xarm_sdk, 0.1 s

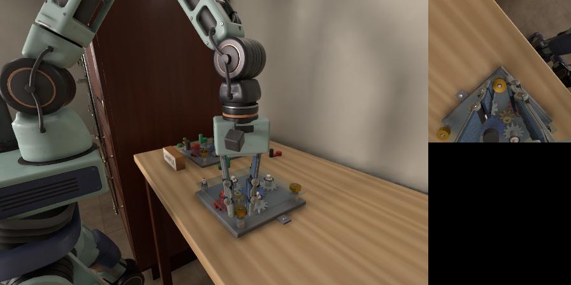R 315 -289 63, 0 0 -100, -85 52 0, 25. Base. Camera 61 -583 332, 52 79 -32, 82 -56 -4
arm.set_servo_cartesian([314.6, -288.7, 63.2, 179.9, -0.3, -121.6])
arm.set_gripper_position(155)
base.move(0.0, 0.0, 0.0)

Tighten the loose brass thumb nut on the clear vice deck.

arm.set_servo_cartesian([314.1, -289.5, 63.2, 179.9, -0.4, -124.8])
arm.set_gripper_position(96)
base.move(-0.1, -0.2, 0.0)
